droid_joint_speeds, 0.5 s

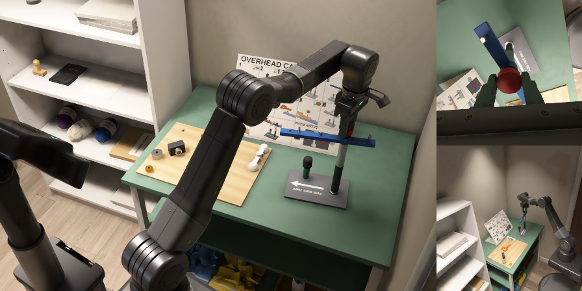R joints 12 50 39 0 90 -95, 692 -204 277, 0 1 -100, -99 13 0, 37. Torso joints 415. Camera -343 -483 1143, 60 43 -67, 56 -83 -3

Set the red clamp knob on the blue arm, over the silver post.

[0.00, -0.01, 0.02, -0.01, -0.02, 1.95, 0.75, 0.000]
